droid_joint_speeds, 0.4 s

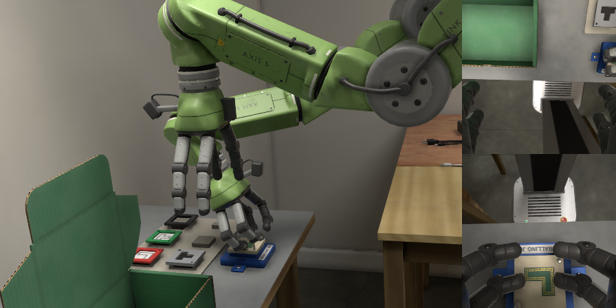R joints -22 -7 53 37 136 141 59, 360 -39 37, -47 0 -88, 0 100 0, 30, tips 18 -24 130, 18 22 130, -18 22 130, -18 -23 130. L joints -5 -56 89 83 114 155 -152, 352 175 217, 0 0 -100, 0 -100 0, 126, tips 18 74 147, 18 -74 147, -18 -74 147, -18 74 147. Torso joints 820. Base. Camera 18 953 495, 35 -90 -26, -94 -33 -9

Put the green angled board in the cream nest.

[0.00, -0.02, 0.02, 0.02, -0.01, 0.01, 0.00, 0.71, 0.000, 0.000, 0.000, 0.000, 0.003, 0.000, 0.000, 0.007, 0.001, 0.000, -0.007, 0.001, 0.00, -0.01, 0.01, 0.00, 0.00, 0.00, 0.00, 0.00, 0.000, 0.000, 0.000, 0.000, 0.000, 0.000, 0.000, 0.000, 0.000, 0.000, 0.000, 0.000, -0.001, 0.000, 0.000, 0.000]
